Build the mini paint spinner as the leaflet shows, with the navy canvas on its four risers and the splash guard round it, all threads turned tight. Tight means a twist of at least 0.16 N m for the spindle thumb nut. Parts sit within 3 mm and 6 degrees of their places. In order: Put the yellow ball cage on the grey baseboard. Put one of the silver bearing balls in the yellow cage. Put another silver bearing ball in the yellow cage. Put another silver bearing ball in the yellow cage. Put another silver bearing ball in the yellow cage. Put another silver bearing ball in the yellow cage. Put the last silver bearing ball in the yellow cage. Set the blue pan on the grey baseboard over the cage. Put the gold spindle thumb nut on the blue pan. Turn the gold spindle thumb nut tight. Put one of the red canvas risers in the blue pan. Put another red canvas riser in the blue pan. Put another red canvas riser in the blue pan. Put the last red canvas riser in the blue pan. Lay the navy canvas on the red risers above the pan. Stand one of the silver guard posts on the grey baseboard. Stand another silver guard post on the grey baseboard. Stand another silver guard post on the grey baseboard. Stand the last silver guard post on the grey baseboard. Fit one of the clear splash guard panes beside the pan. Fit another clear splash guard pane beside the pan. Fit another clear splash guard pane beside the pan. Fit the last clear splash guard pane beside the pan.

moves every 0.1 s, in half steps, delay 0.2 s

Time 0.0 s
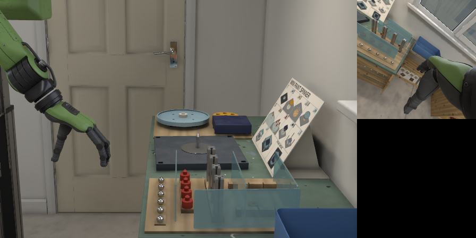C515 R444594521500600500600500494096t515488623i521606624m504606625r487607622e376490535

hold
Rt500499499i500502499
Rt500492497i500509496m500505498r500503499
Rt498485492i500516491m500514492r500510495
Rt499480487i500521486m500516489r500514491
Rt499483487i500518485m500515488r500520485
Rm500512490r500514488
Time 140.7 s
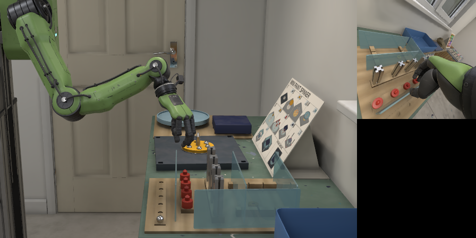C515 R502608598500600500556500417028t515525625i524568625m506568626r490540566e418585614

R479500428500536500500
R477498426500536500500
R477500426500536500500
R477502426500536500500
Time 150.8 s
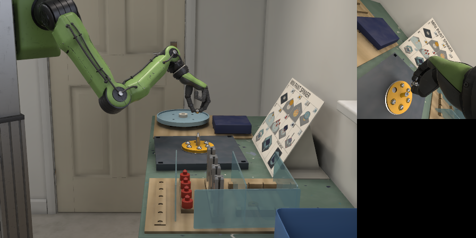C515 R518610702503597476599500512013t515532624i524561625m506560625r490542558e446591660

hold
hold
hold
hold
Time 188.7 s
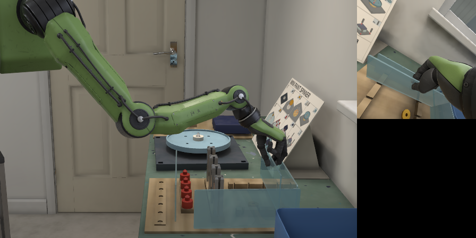C515 R567619586505600500600495493000t515539625i524553626m507555625r490543556e473582558

R500508506
hold
R499502501
R500504500
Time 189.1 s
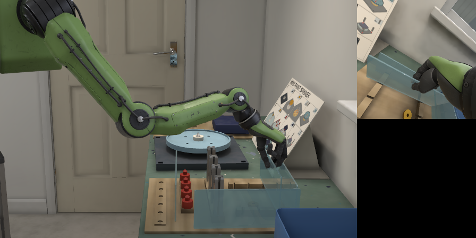C515 R567621587505600501600495494000t515539625i524553626m507555625r490543556e473582558

R500506500
R499508499
R499510499
R499512499
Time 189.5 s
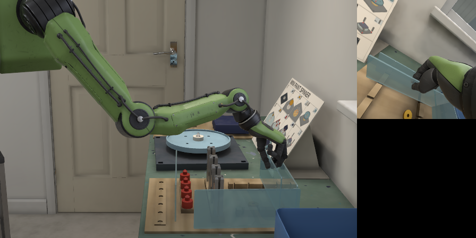C515 R567621587505600501600495494000t515539625i524553626m507555625r490543556e473582559

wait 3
R499506499
R499502499
R500496500
R499492499
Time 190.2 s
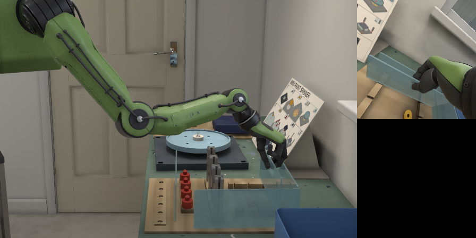C515 R567621587506600501600494494000t515539625i524553626m507554625r490543556e473582559

hold
hold
hold
hold
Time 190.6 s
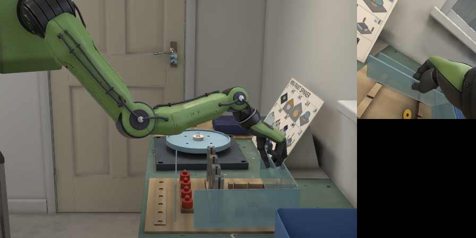C515 R567621587505600500600495494000t515539625i524553626m507555625r490543556e473582558

R500498503
R500498503501500501500
R500500503
hold
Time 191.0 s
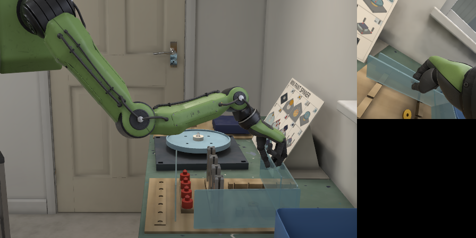C515 R567620587505600501600495494000t515539625i524553626m507555625r490543556e473582558

R500502500
R500504500
R500506500
R500506500
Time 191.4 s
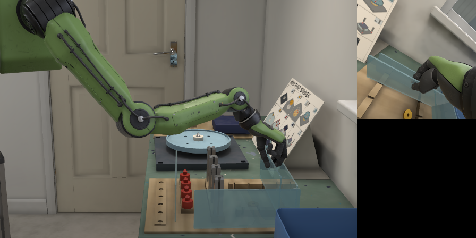C515 R567621587505600501600495494000t515539625i524553626m507555625r490543556e473582559

R500504500
R497504500
hold
hold
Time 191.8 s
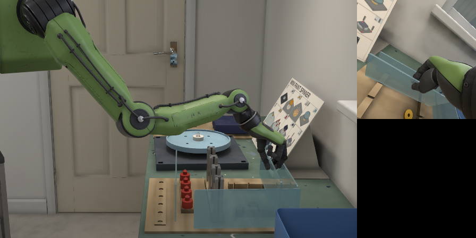C515 R567622587505600501600496494000t515539625i524553626m507555625r490543556e473582559

hold
R500496500
R500492500
R500490500
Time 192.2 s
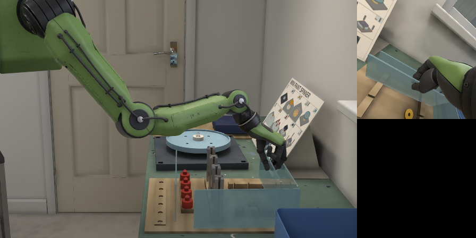C515 R567623587504600501600496494000t515539625i524553626m507555625r490543556e473582559

R500490500
hold
hold
hold
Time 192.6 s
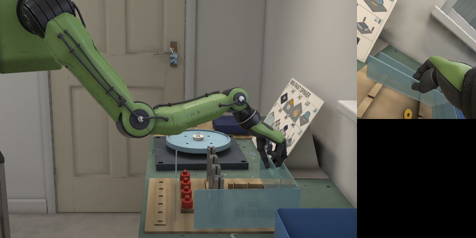C515 R567621587505600501600495494000t515539625i524553626m507555625r490543556e473582559

R500496500
R500492500500500500500
R500490500
R499490501
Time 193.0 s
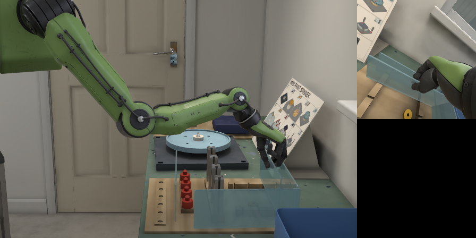C515 R567621587505600501600495494000t515539625i524553626m507555625r490543556e473582559

hold
hold
hold
R500500500
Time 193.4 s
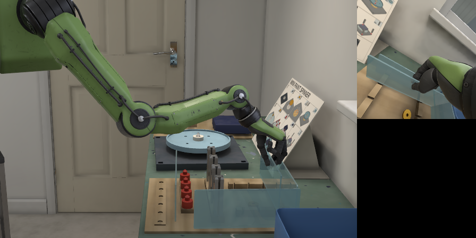C515 R567619587505600501600495494000t515539625i524553626m507555625r490543556e473581559

R500502500
R501504501
R501504501
hold
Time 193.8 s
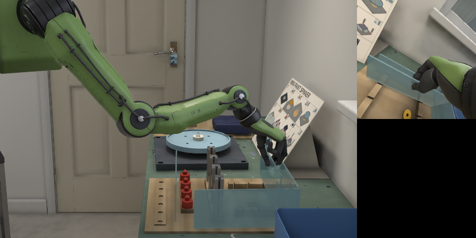C515 R567620587505600501600495494000t515539625i524553626m507555625r490543556e473581559

hold
hold
R499500499501500499500
hold
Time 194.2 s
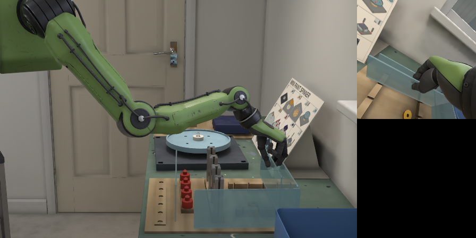C515 R568620587505600501600495494000t515539625i524553626m507555625r490543556e473581559

R500500497
R501500499
R500502500t504513496i499493498m499494497
R499504501
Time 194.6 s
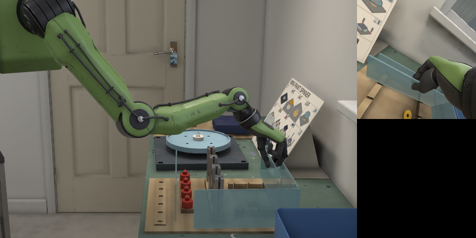C515 R568621587505600501600495494000t515539625i524553626m507555625r490543556e473582558

R497506500
R499506499
R500510500
R500512500
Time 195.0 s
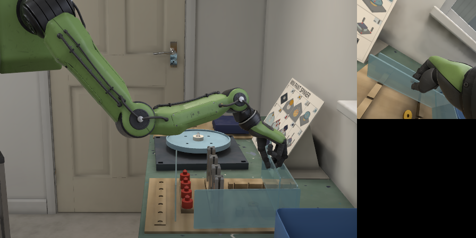C515 R568621587506600501600495494000t516539625i525553627m506555625r490543556e473582558

hold
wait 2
R499506499
R499500499
R499494499
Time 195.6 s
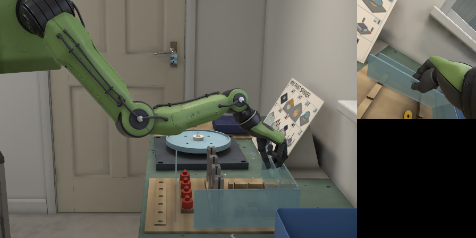C515 R568621587506600501600494494000t516539625i525553626m506554625r490543556e473582559

R500492500500500500500
R500492500
hold
R500496500
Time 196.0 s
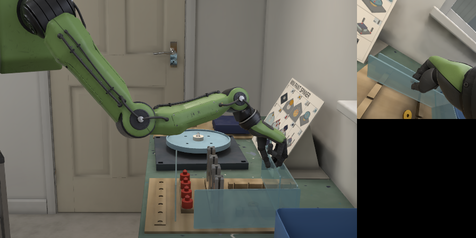C515 R568620587505600501600495494000t516539625i525553627m506554625r490543556e473582558

hold
hold
R499498501
R497498503499498499500
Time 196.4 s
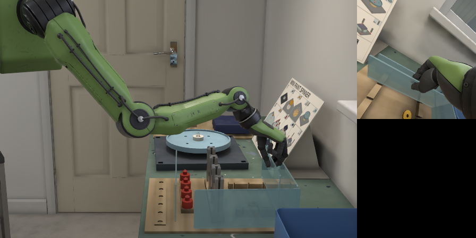C515 R568620587506600501600495493000t516539625i525553627m506554625r490543556e473582558

R496498504497496500500
R497498505497496500500
hold
hold
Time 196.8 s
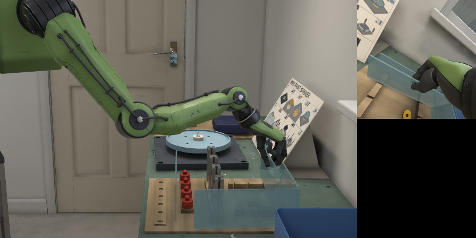C515 R567620587506600500600494495000t516539625i525553627m506554625r490543556e473582558

R499498501t502513496i497492497m499495498
hold
hold
hold
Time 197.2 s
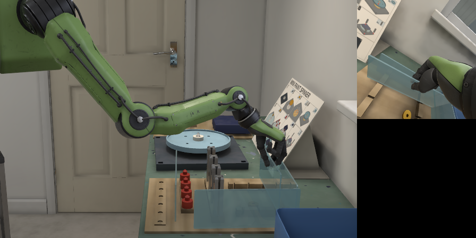C515 R567620588506600500600494496000t516539625i525553626m506555625r490543556e472582559

hold
R499502501
hold
R500502500
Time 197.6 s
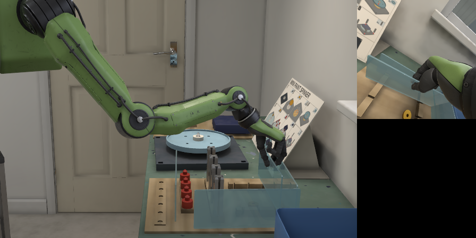C515 R567620588506600500600494496000t515539625i525553626m506555625r490543556e472582559

R500502500500500500500
R500504500
R499506501
R499506501
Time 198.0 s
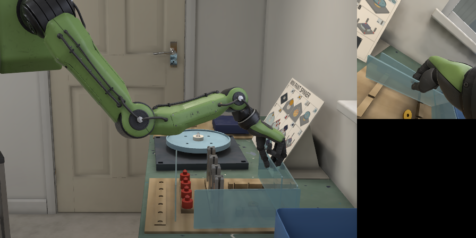C515 R567621588506600500600494496000t515539625i525553626m506555625r490543556e472582559

R497508500
R499510499
R500512500
R500514500
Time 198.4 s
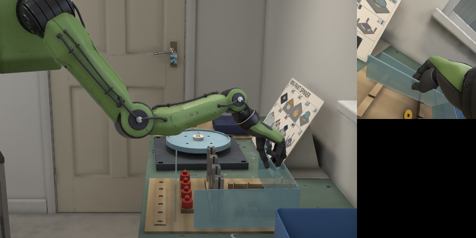C515 R567621588506600500600494496000t515539625i525552626m506555625r490543556e472582559

R499514499500500503500
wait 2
R499508499
R499502499
R499496499
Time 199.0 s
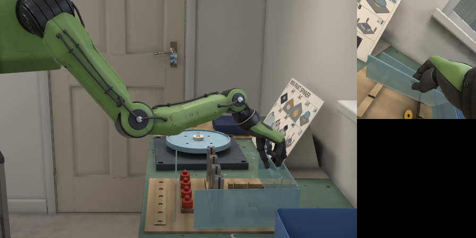C515 R567621588506600500600494496000t515539625i525552626m506555625r490543556e472582559

R499492499500500500500
R500492500
R500494500500500500500
hold
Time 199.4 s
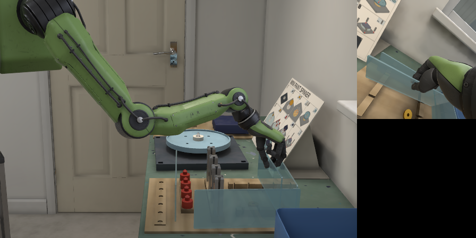C515 R567621588505600500600495496000t515539625i525552626m506555625r490543556e472582559

hold
R501498499500502500500
R503496497501504501500
R503496497501504501500
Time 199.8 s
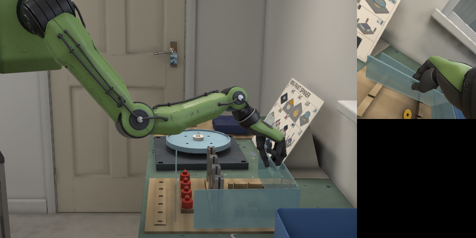C515 R567620587505600500600495496000t515539625i525553626m506555625r490543556e472582559

R503496497
R501498499500502500500
hold
hold
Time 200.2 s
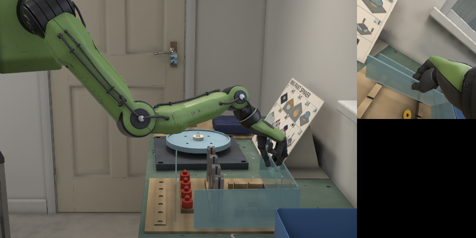C515 R568620587505600500600496494000t515539625i525552626m506555625r490543556e473581559

R499500499
hold
R501500499501502499500
hold
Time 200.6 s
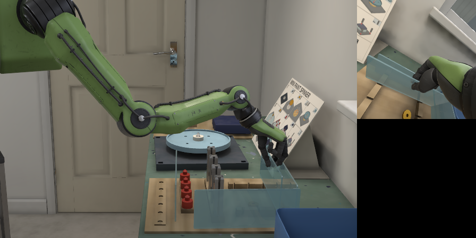C515 R568620587504600501600496493000t515539625i525553626m506555625r490543556e473581559

hold
hold
hold
R497498500
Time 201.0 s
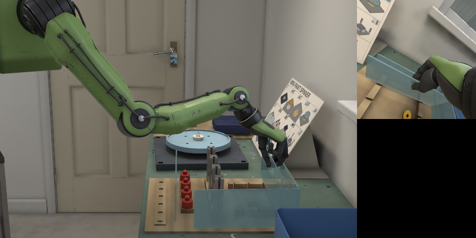C515 R568620587505600501600495492000t515539625i525552626m506555625r490543556e473581558

R497498500500498500500
R499500501
hold
R499502501
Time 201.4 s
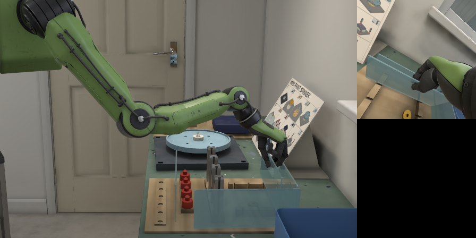C515 R568620586505600501600495493000t515539625i525553626m506555625r490543556e473581558

R500504500
R500506500
R500504500
R499506501
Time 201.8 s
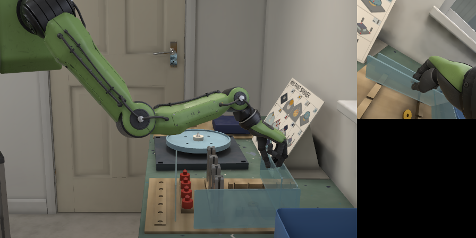C515 R568621587505600501600495493000t515539625i525553626m506555625r490543556e473582558

R497508500
R497510500
R500512500
Rt503513495i497492496
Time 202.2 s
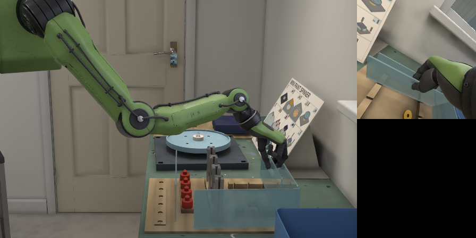C515 R568621587505600501600495493000t515539625i525552626m506555625r490543556e473582558

hold
hold
hold
hold
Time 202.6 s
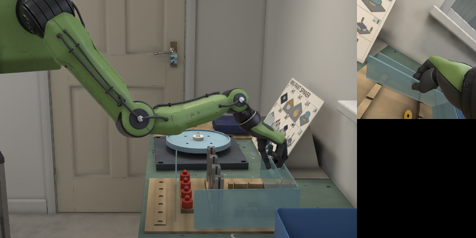C515 R568621587506600502600494493000t515539625i524553626m506555625r490543556e473582558

R499504499
R499498499
R499494499
R500490500
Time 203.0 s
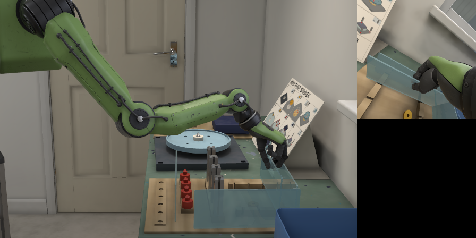C515 R568621587505600501600495493000t515539624i524553626m506555625r490543556e473582558

R500490500500500500500
hold
hold
hold
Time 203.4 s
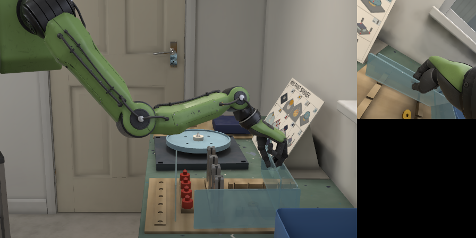C515 R568620586505600501600495493000t515539624i524553626m506555625r490543556e473581558

R500496500
R499492501
R499490501
R500492500
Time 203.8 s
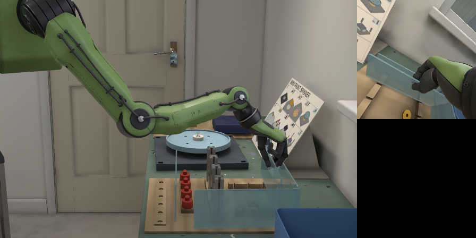C515 R568620586505600501600495493000t515539624i524553626m506555625r490543556e473581558

hold
R500498500500500500500
hold
hold
R497500500
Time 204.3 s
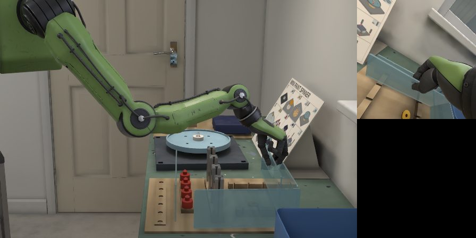C515 R568619586505600501600495493000t515539624i524553626m506555625r490543556e473581558

R496502501
R496504501499498501500
R496504501t502512496i498492498
hold
hold
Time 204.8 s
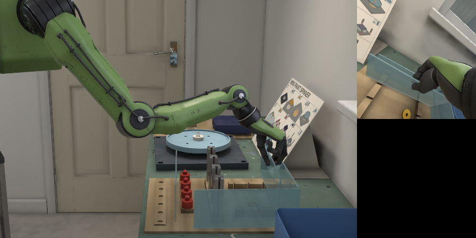C515 R567619586505600501600495493000t515539624i524553626m506555625r490543556e473582558

hold
hold
R497500500500498497500
hold
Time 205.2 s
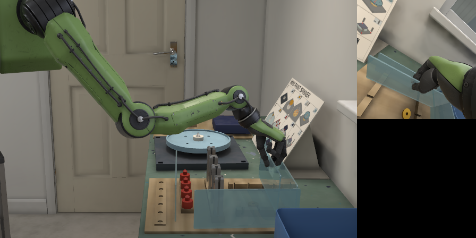C515 R567620586505600500600496494000t515539625i524553626m506555625r490543556e473582558

R499502499500500500500
R500504500
R500506500
R500506500
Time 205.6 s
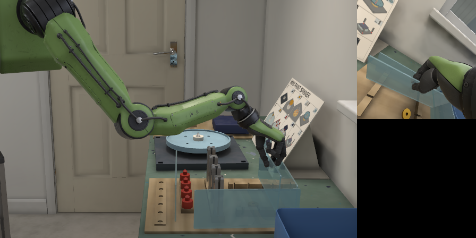C515 R567620586506600500600494494000t515539625i524553626m506555625r490543556e472582558

R500504500
R499504501
R499506501
R499510499
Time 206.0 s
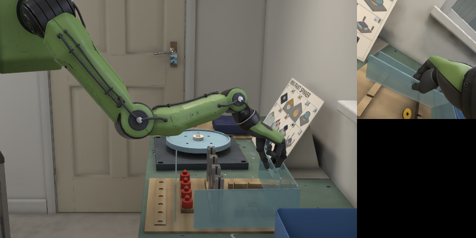C515 R567621586505600500600495494000t515539625i524553626m506555625r490543556e472582558

R499512499
R499514499
R499516499
hold
